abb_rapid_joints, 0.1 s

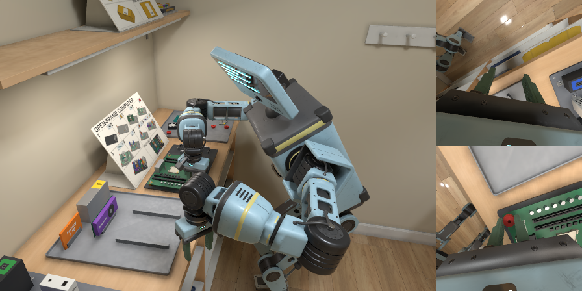R joints 124 11 -86 99 -89 94 -155, 448 22 48, 0 0 -100, 90 -44 0, 23. L joints 143 74 -97 109 -81 99 -27, 459 411 113, 1 0 -100, 89 46 1, 58. Torso joints 315. Base. Camera 492 1002 786, -12 -86 -50, -99 13 2
T_ROB_R: MoveAbsJ [124.0,10.6,-86.2,99.3,-88.5,93.8,-155.1], vmax, fine, tool0;
T_ROB_R: g_MoveTo 22.6;
T_ROB_L: MoveAbsJ [143.0,73.7,-97.4,109.0,-81.2,99.1,-26.8], vmax, fine, tool0;
T_ROB_L: g_MoveTo 57.6;
Set_torso [315.4];
Set_base [0.0,0.0,0.0];

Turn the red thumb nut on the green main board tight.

T_ROB_R: MoveAbsJ [124.0,10.6,-86.2,99.3,-88.5,93.8,-147.6], vmax, fine, tool0;
T_ROB_R: g_MoveTo 0.1;
Set_base [0.0,-0.1,0.0];
